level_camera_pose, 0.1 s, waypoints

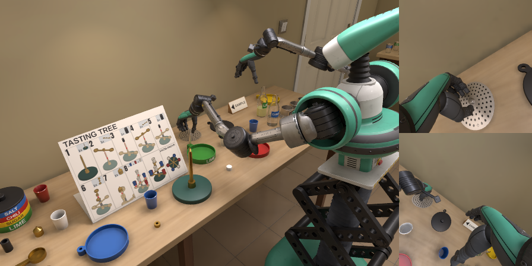R 207 460 1280, 0 100 0, -66 0 75, 96, tips 15 -12 123, 21 106 124, 4 106 125, -13 107 122, -28 104 102. L -71 720 1263, 0 100 0, 76 0 -66, 29, tips 15 -25 124, 21 -69 125, 4 -69 125, -12 -70 122, -27 -72 109. Base. Camera 1556, -1 51 86, 100 3 0
R552615570500600500434500575096t500500500i500500500m500500500r500500500l500500500 L482680566500600500576500434029t500500500i500500500m500500500r500500500l500500500 B500500500

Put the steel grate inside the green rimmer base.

L483684566500600501575501434030m500499500r500499500
